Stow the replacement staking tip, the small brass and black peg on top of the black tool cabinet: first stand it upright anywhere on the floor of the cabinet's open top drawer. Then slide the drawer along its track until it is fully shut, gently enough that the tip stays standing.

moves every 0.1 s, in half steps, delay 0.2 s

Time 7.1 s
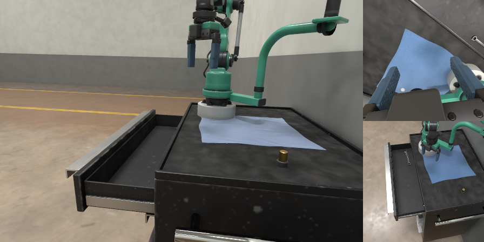C516 R514505396500600500439500579076

hold
R507504492
R517508482500500500493
R535516465
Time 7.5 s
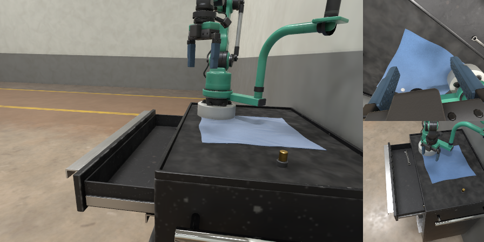C516 R514505396500600500439500580076

R551524448500500500488
R561528435
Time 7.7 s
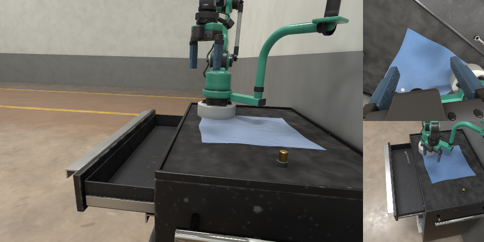C516 R516506394500600500439500580076

R562530432500500500494
R565530431
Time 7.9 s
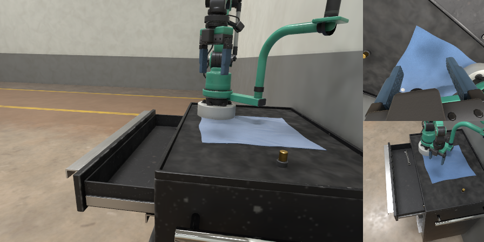C516 R522509388500600500439500579064

R569532428498500499495
R566532429
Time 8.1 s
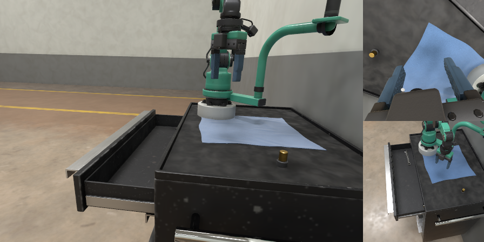C516 R529512380499600501439499579058

R565532431498500499493
R566532429
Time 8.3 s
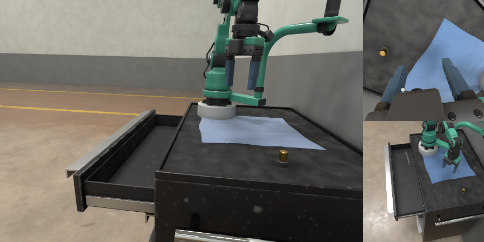C516 R535516373499600500439500579053

R565534431
R555544441
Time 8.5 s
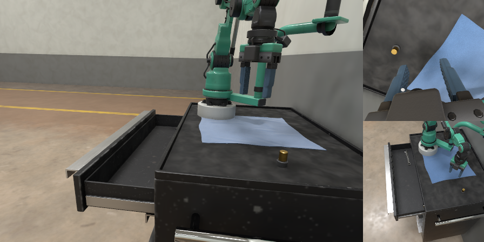C516 R542519366499600500439500579046

R543556455
R527556471
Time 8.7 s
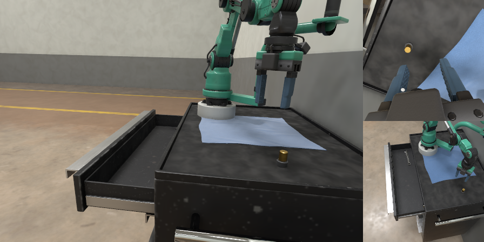C516 R549523359499600500439500579046

R512546486
R505530496
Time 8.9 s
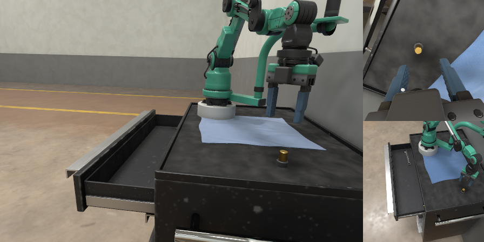C516 R553529355500600500439500579046

hold
hold
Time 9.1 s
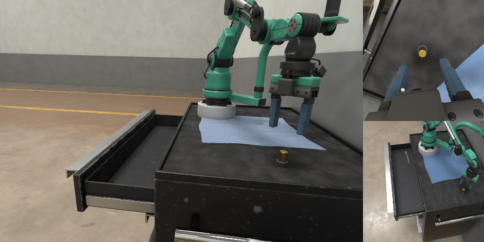C516 R554534354500600500439500579046

R500502500
R500518500
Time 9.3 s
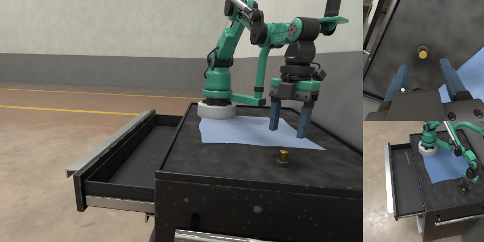C516 R554534354500600500439500579046

R501534498
R503546499501500498500
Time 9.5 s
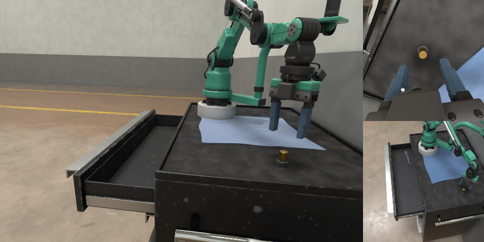C516 R554535354500600500439500579046

R503550499
R503546499
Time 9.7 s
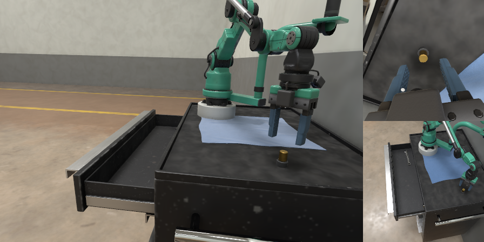C516 R554539353500600500439500579046

R501536498
R500520500
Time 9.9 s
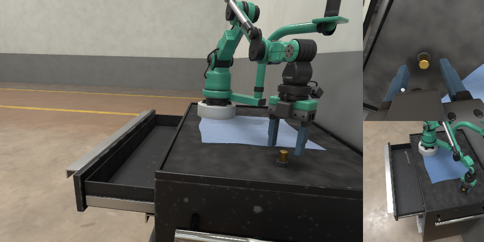C516 R554544353501600500439500579046

hold
hold
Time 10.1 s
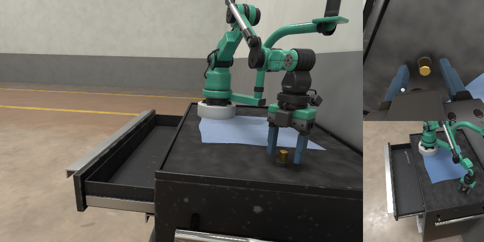C516 R554548353501600500439500579046

R500500500500500500460
R500500500500500500460
R500500500500500500460
hold
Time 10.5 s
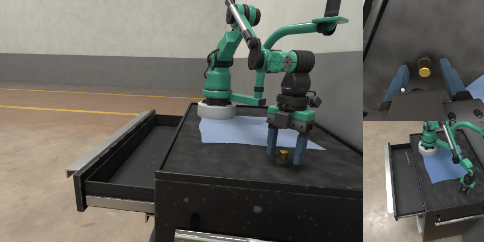C516 R554548353501600500439500579046

hold
R500500500500500500475
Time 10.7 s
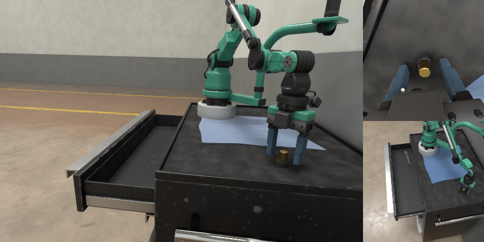C516 R554548353501600500439500579036

hold
hold
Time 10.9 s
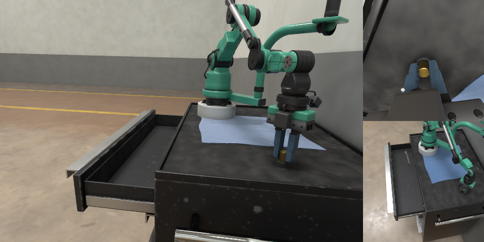C516 R554548353501600500439500579015

R500498500
R500480500
R500460500
R500452500
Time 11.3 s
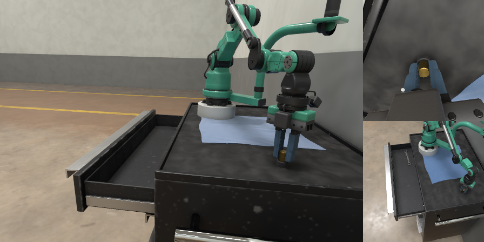C516 R554548353501600500439500579015

R500456500
R500472500
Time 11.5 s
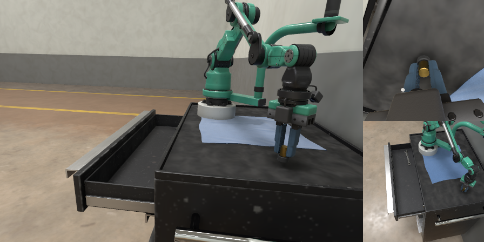C516 R554544353501600500439500579015

hold
R500498500
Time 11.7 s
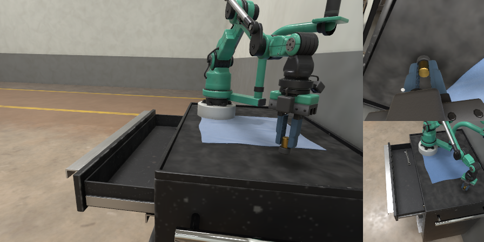C516 R554539353501600500439500579015

hold
R497500501
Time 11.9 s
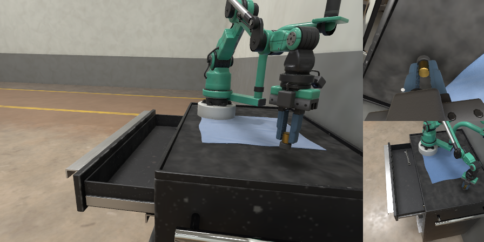C516 R554538353501600500439500579015

R482500508500506500500
R462500516500512500500
R434500525502518501500
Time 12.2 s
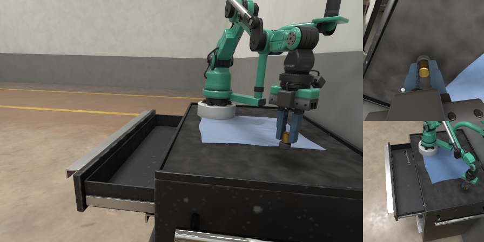C516 R554538353501600500439500580015

R410500535502524501500
R400500541500528500500
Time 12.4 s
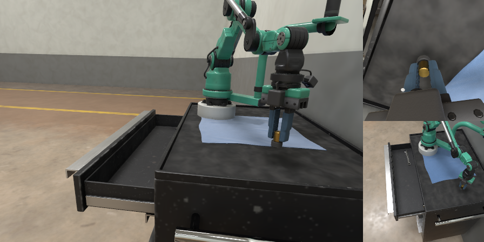C516 R549538356501600500444500583015

R397500542499528502500
R397498542501528503500
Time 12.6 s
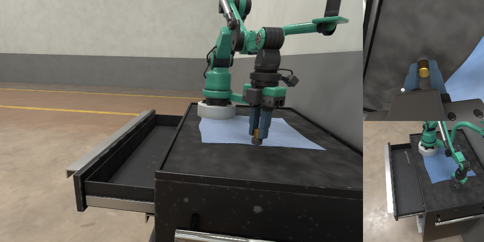C516 R539538360501600500452500588015

R395498543502528501500
R397500542500528500500
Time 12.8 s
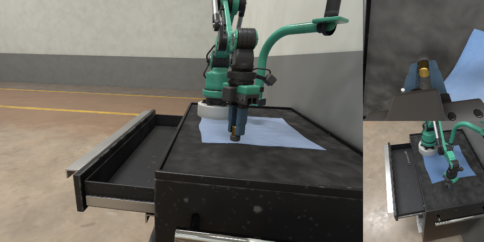C516 R528538364500600500461500592015

R396500544500530500500
R395498543501530503500
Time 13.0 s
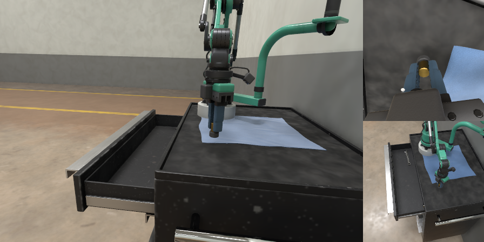C516 R518538368500600500470500595015

R395498543501528503500
R396500541499528502500
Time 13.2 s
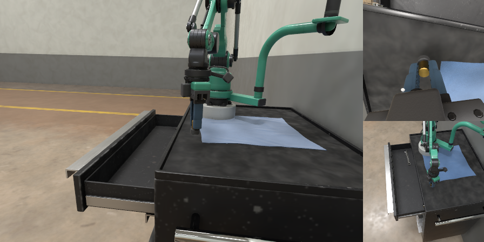C516 R507538373501600500481500598015

R398500540500528500500
R406504538502532501500
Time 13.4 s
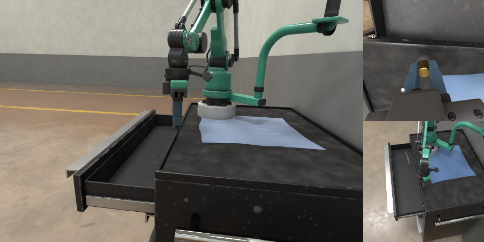C516 R496538378500600500490500600015

R415516535502532501500
R426544528499522502500
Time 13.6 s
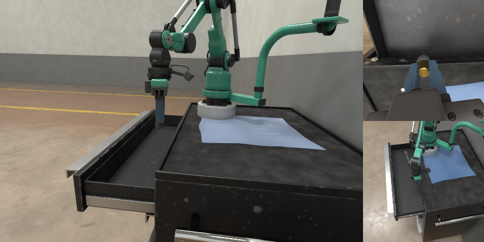C516 R486538382500600500501500600015

R439572519
R459594512
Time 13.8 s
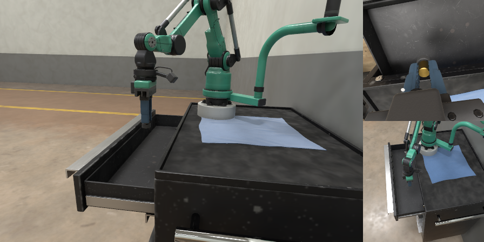C516 R477540385500600500512500599015

R476604507
R489602503
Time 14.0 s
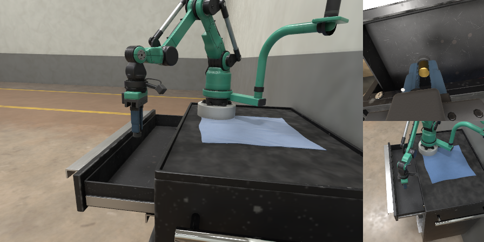C516 R472549387500600500514500599015

R496590500
R498568499
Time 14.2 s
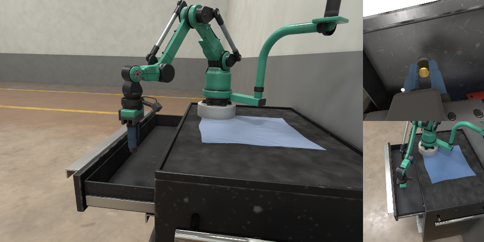C516 R470560388499600500514500599015

R500544500
R500526500
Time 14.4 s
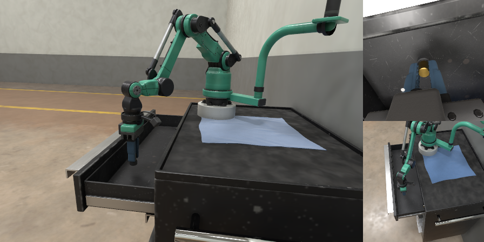C516 R469569388499600500514500599015

R500520500
hold
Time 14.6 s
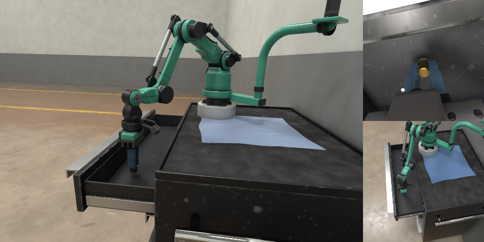C516 R469573388499600500514500599015

hold
R500500500
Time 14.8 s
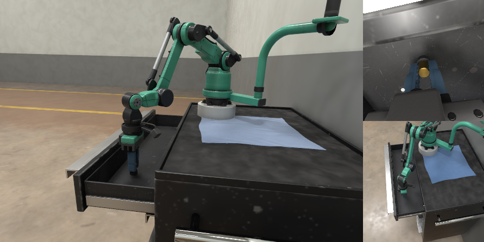C516 R469575388499600500514500599015

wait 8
R500500500500500500520
hold
hold
hold
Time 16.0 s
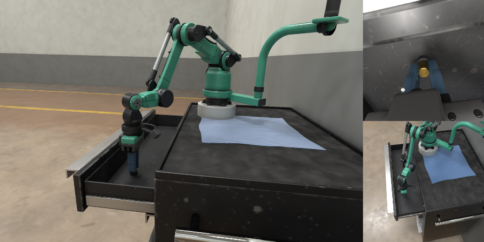C516 R469575388499600500513500599015

hold
hold
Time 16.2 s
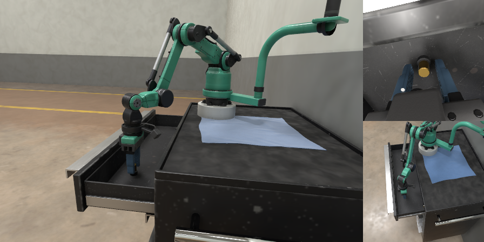C516 R469575388499600500513500599035

R500494500
R500484500
R500468500500500500503
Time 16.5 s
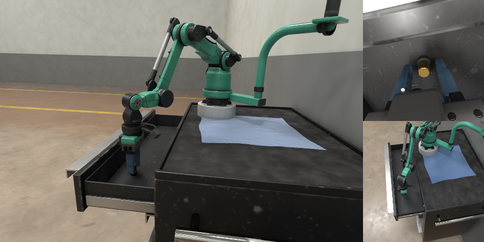C516 R469575388499600500513500599035

R500452500
R500446500
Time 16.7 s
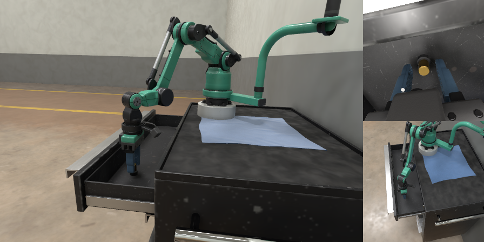C516 R469573388499600500514500599035

R500458500
R500474500
